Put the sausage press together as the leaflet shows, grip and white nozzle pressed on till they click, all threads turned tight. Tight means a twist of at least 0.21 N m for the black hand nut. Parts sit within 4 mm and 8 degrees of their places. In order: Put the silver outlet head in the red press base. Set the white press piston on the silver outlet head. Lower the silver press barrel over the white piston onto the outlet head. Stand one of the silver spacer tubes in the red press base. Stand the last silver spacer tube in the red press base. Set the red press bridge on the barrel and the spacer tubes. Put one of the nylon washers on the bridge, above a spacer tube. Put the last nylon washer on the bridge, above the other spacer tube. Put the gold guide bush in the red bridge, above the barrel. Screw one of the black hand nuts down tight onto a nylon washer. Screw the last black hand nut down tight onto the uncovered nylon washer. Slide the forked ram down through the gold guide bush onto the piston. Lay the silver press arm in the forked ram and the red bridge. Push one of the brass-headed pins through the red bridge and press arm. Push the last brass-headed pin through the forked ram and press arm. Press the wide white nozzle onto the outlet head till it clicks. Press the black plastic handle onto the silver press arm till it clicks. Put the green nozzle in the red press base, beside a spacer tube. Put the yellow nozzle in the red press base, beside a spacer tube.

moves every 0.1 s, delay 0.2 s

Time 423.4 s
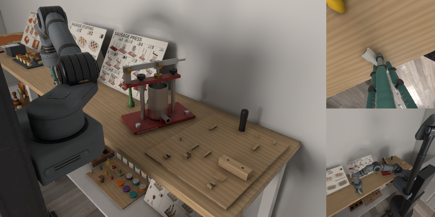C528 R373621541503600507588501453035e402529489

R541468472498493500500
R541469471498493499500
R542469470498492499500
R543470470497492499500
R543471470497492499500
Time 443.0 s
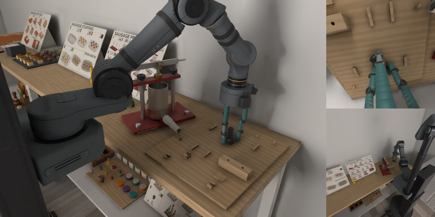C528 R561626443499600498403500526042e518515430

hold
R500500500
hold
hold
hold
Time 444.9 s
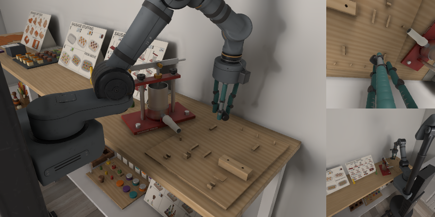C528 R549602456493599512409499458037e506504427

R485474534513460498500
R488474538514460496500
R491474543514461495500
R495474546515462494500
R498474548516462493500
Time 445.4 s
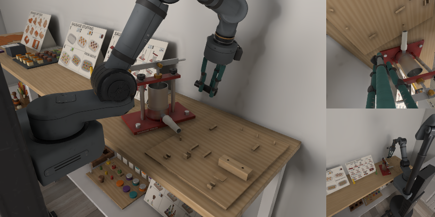C528 R541587477485595528463520409037e503502428

R500474550517462491500
R500475548517466490500
R499478543516470490500
R496482532512476492500
R493488519508484494500
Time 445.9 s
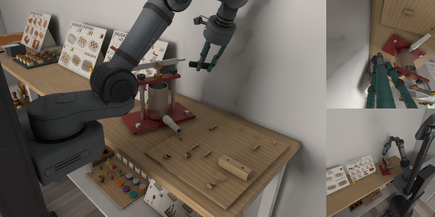C528 R540575499478589541523545414037e508509436

R494494509505492497500
R497497502503497499500
hold
R501500500
hold
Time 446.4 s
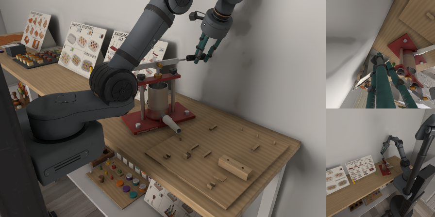C528 R538571505476586545539551423037e508509437

hold
R500501501501501498500
R501501503502502496500
R500500502502502496500
R497500500
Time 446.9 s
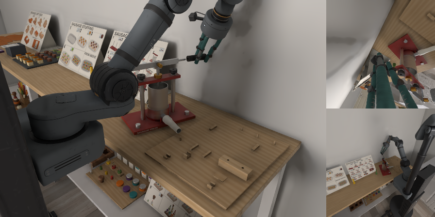C528 R538572505479586546540551423037e506508436

R497500498
R497500498
R496500498
R495500498
R496499498
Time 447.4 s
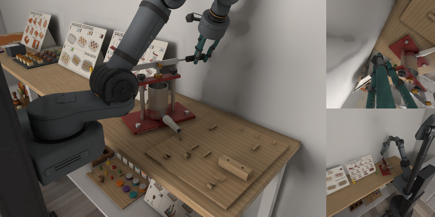C528 R537572505481586547540551423037e503505435

R497499498
R497500498
R497500498
R497500499
hold
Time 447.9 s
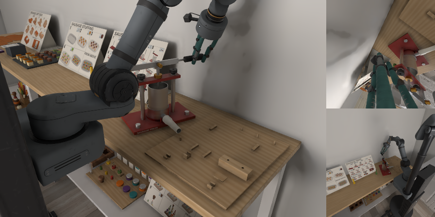C528 R535572504481586547540551423037e502504433

R500500500
hold
hold
R497500498
R491500495
R488500494
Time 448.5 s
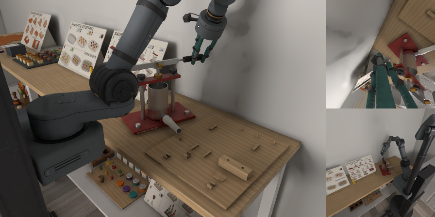C528 R534572503481586547540551423037e501503433

R487500493
R489501494
R492500496
R494500497
R495500497
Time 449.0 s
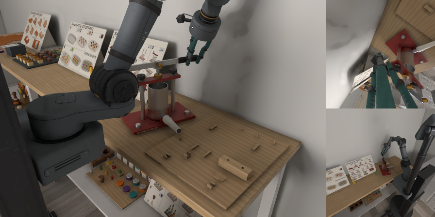C528 R528572500481586547540551424037e496500429

R495500497
hold
R495501499
hold
hold
R497501500
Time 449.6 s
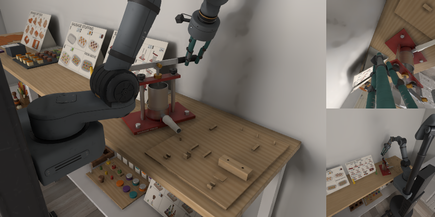C528 R528572500481586548539551423037e495499428

R499501501
R501501502
R504501502
R504501502
R502500501
hold
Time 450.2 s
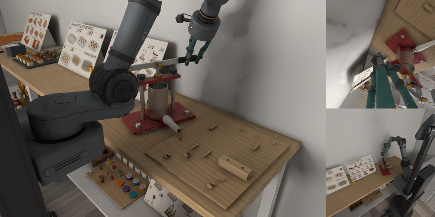C528 R528572501481586547540551423037e497500430

hold
R501500499
R500500497
R499500498
R499500499500500500513
hold
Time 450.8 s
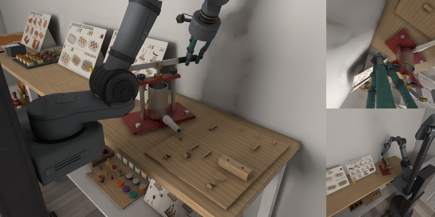C528 R528572500481586547539551423037e496499429

hold
hold
R500499499
R502490495
R504481490500500500487
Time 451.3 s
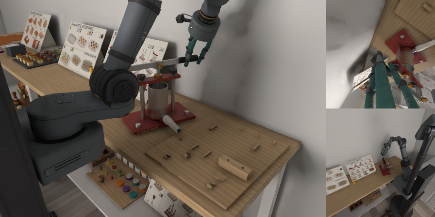C528 R528572500481586547539551423050e496499429

R503478488500499499500
R499479491499496496500
R487481498496489487500
R473483505493481478500
R460485511489474471500e457487504
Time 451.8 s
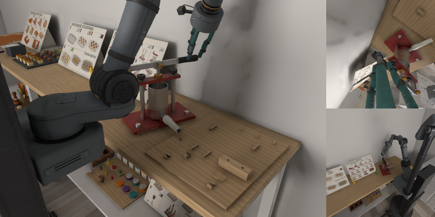C528 R529562495484588545545547425037e491496426

R454487514484469468500
R453491516480467468500
R453498518477467471500
R452508518474466474500
R453518517471467476500
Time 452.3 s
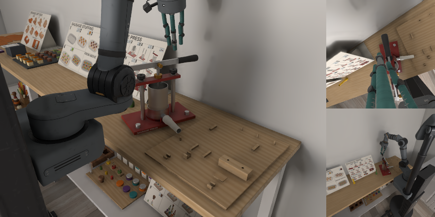C528 R506555501518596521590493458037e469492433

R454528516469469479500
R456536516468472483500
R460542514468476486500
R462546513469478489500
R465547512471481492500
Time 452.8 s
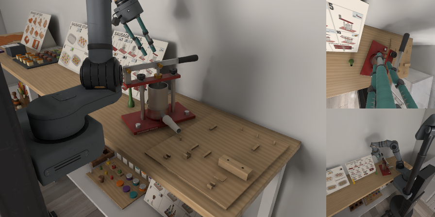C528 R482569510552585491583452528037e448499462

R466548511472483493500
R469549510472485495500
R470548509472487496500
R475542507475489498500
R482534506480492499500
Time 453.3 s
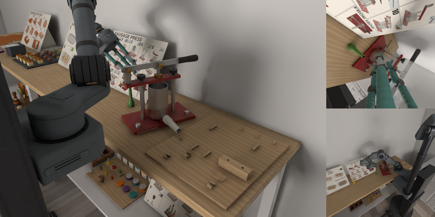C528 R463595516570564468560472575037e424523492

R490527502485494499500
R495521500489496500500
R498512500
R500504501499499500500
hold
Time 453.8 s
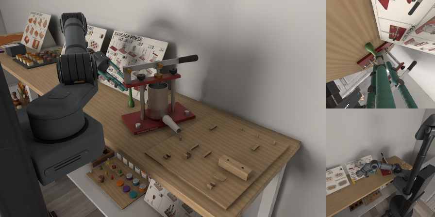C528 R456611517576550458550497586037e415542501

R500499500
R501500499
R508505495
R516510492501499501500
R519512490
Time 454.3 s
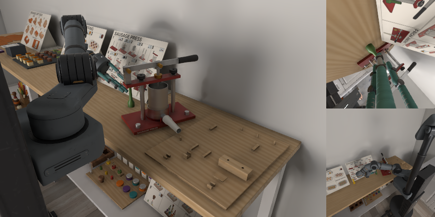C528 R456612517576550458550496587037e415542501

R516510491
R509506495
R502502499500501500463
hold
R500500500
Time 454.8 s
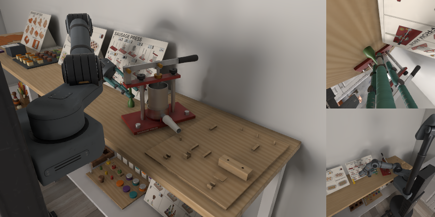C528 R464616513576550459549496587036e420541501

hold
hold
hold
hold
hold
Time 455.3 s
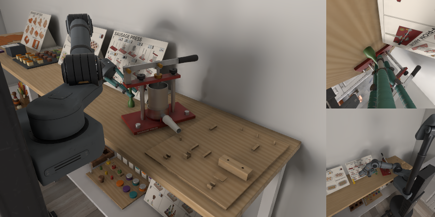C528 R464616513576551459550496587021e420541501

hold
hold
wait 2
R500498500
R502489498503501501500
R506478496509504502500
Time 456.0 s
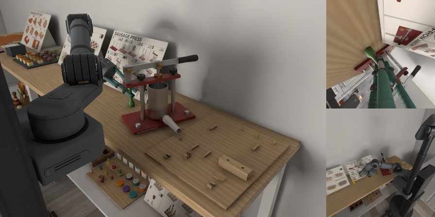C528 R464615513576551459550496587021e420541501

R514465492520511503500
R522456488529518505500
R526452485534524508500
R528452483535528509500e555445438
R528452483533531511500e553456435
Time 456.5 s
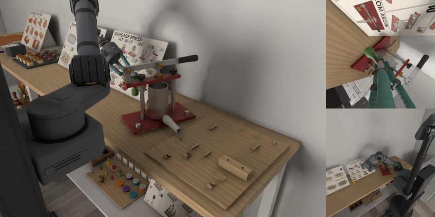C528 R472597509562572468570469564021e438513483

R528452484531534513500
R528453484528536514500
R528453485525537516500
R528455485522538518500
R528460485518538519500
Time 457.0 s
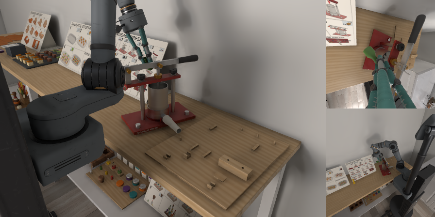C528 R487570500525596490596474489021e462495449

R527469485515539521500
R527478486512539524500
R528484485509539527500
R528488485506538528500
R528491485502537530500
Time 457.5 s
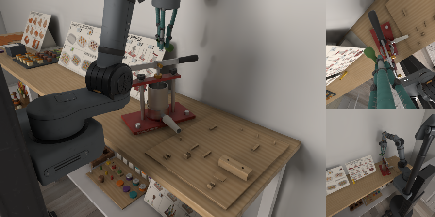C528 R502554492483598514562522425021e480495436

R527494485499535532500
R526504487497531531500
R524517488495527529500
R522534488493524529500
R521547488492522529500
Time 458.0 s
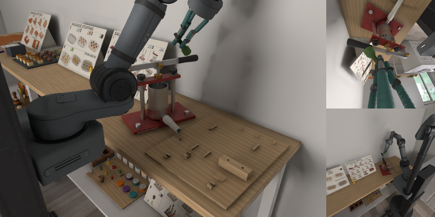C528 R517554484447578534490534406021e505505431

R520555490491519527500
R517557493491516524500
R510558500493511518500
R503558507494508513500
R496553514496504506500
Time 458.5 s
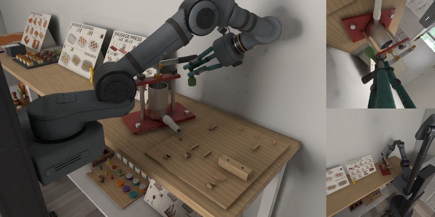C528 R527582480427552544451504413021e527527429

R493547517
R493537514
R496527508
R499514503
hold
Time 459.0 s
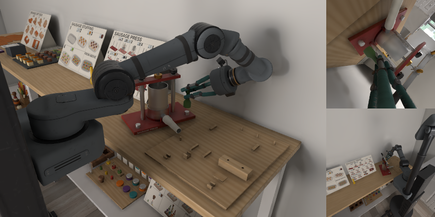C528 R524605486425549545448497415021e531540435

hold
hold
R499500499499500499500
R499501499498500499500
hold
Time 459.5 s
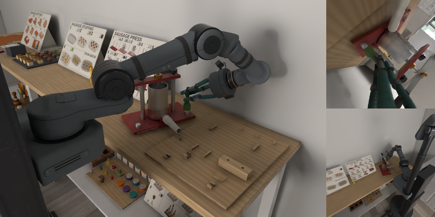C528 R524606486426550545447498415021e531539436

R500503500
R500504500
R500504500
R500504500
R500504500
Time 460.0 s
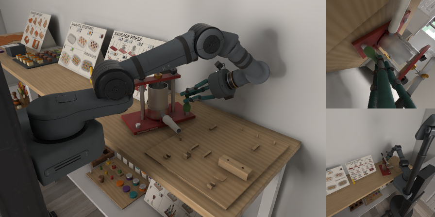C528 R524608486426551544447497415021e531540436

R500504500
R500504500
R500504500
R500503500
R500504500
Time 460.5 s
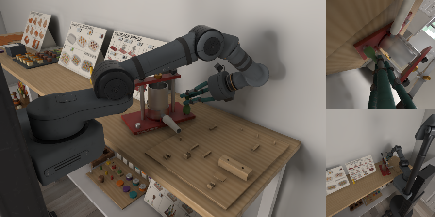C528 R524610486426551544447497415021e531541436

R500505500
R500505500
R500504500
hold
hold
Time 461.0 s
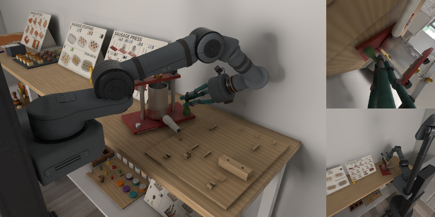C528 R524612486426551544447497415021e532543436

R500501500500500500515
hold
hold
hold
hold
